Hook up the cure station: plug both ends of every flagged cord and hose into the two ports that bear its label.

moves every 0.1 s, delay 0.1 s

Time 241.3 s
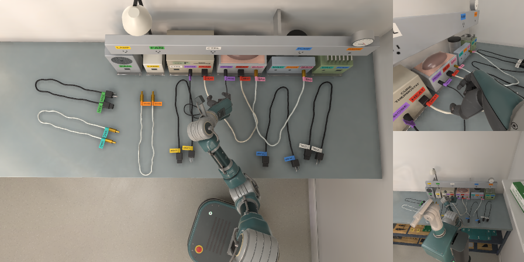C582 R525795321483577562597500526024t515520624i515574625m507544574r490540566l479539560e553797226

B445469528
B448470527
B454474524
B461479521
B470484516
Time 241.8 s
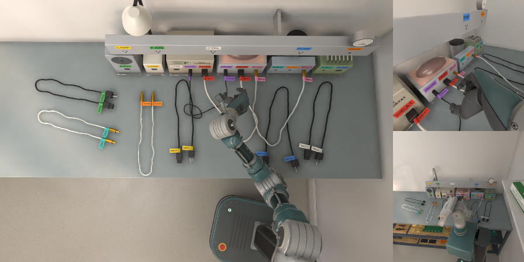C582 R539795326477577560594501535024t515520624i515574625m507544574r490540566l479539560e577797234

R498499498 B480489510
B491495504
hold
hold
hold
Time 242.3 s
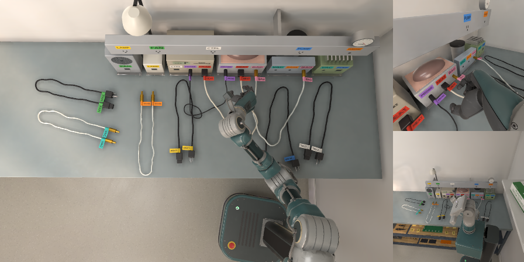C582 R544794327475577559592501539024t515520624i515574625m507544574r490540566l479539560e584797236

hold
hold
hold
hold
hold
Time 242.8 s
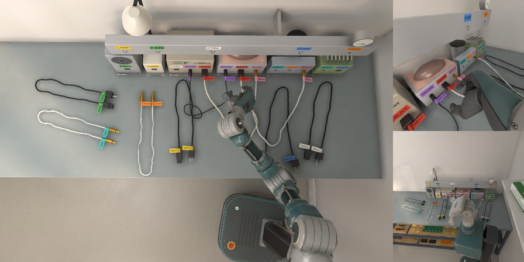C582 R543795327475577559592500539024t515520624i515574625m507544574r490540566l479539560e584797236

R508500496500495500500
R516501492500490500500
R524500489500486500500
R527500487500483500500
R528500486500482500500e550497480
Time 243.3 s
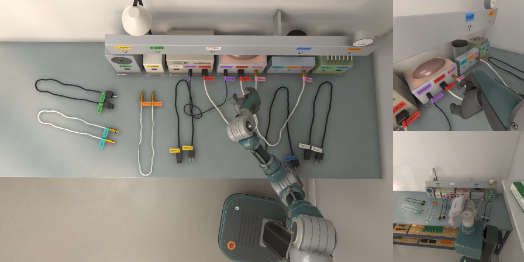C582 R548795324468577555587500550024t515520624i515574625m507544574r490540566l479539560e594798232

R528500486501482500500e551493480
R528499487501481500500e550490479
R528500487500481500500e549487479
R527499487500482500500e548482480
R527499487500482500500
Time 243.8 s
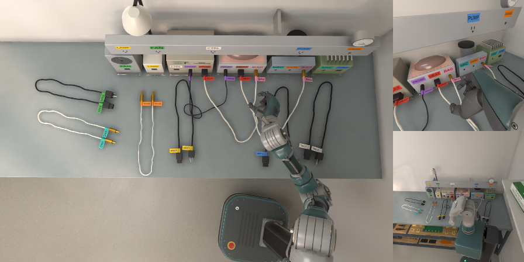C582 R563795317451577541564500577024t515520624i515574625m507544574r490540566l479539560e620794221

R526499487500481500500
R526499488500481500500
R526499488500482500500
R525499487500482500500
R525499487500481500500
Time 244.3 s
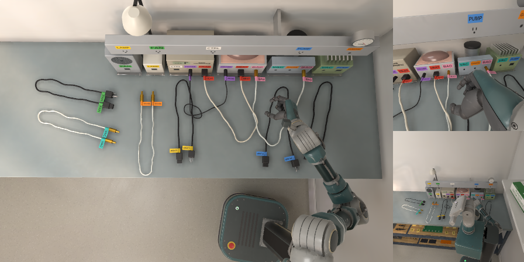C582 R577795310440577522535500594024t515520624i515574625m507544574r490540566l479539560e645779210

R525499488500481500500e529463489
R525499488500482500500e516477488
R524499488500482500500e507489489
R524500488500482500500e501498492
R524501487500481500500e495508495
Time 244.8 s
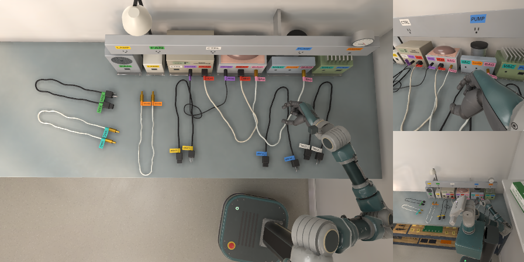C582 R591795303437577501502500600024t515520624i515574625m507544574r490540566l479539560e658763203

R524501487500481500500e492512499
R523501487500481500500e492512504
R523501487500481500500e491513508
R523502488500481500500e489515512
R523503488500481500500e492511515
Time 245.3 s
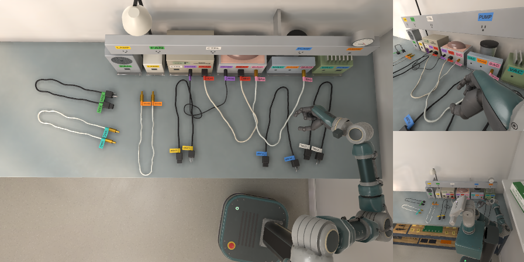C582 R606795295440577478465500594024t515520624i515574625m507544574r490540566l479539560e653770203

R523503487500481499500e495506517
R523504487500481499500e496503518
R523505487500481499500e501496519
R523506487500481500500
R523506487500481499500
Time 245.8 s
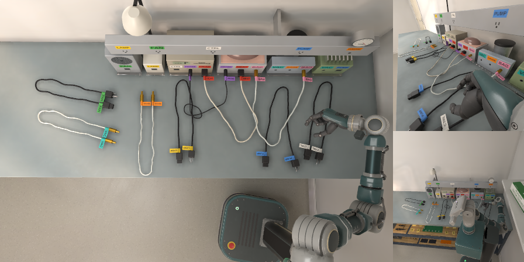C582 R619797289450577461437499578024t515520624i515574625m507544574r490540566l479539560e652771210

R523508487500481499500
R522509487500481499500
R522511487500482500500e507485518
R522512488500483500500
R518512489500485499500
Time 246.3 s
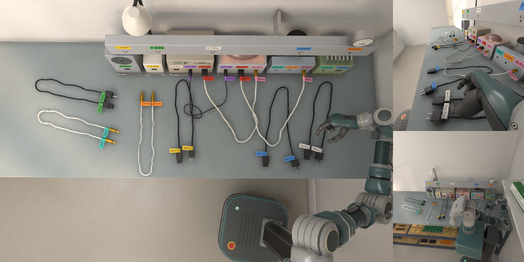C582 R632802282467577446414499552024t515520624i515574625m507544574r490540566l479539560e655765217

R512510492500489499500
R506505495500494499500
hold
hold
R498499499500500500500
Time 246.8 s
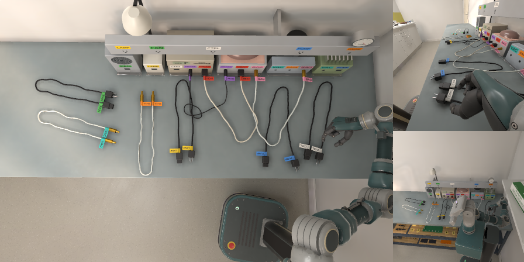C582 R639806278477578441407500537024t515520624i515574625m507544574r490540566l479539560e656762221

R498500498
R495505491500500501500
R491512482499500501500
R489518475499500502500
R488521473499500502500
R491521480
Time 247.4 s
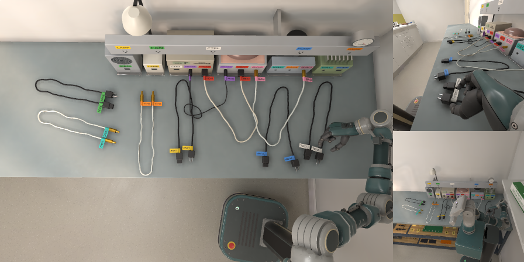C582 R636811272475577441407498537024t515520624i515574625m507544574r490540566l479539560e655766215

R494518489
R497511496
R499504499
hold
hold
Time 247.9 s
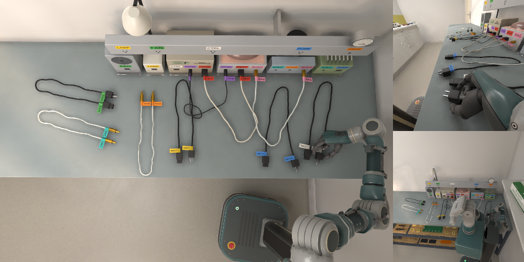C582 R634819266475576440407498537024t515520624i515574625m507544574r490540566l479539560e653769211

Rt500503500i500498500
Rt500505500i500496500
Ri500496500
Rt500504500i500496500
Rt500504500i500496500
Rt500504500i500496500
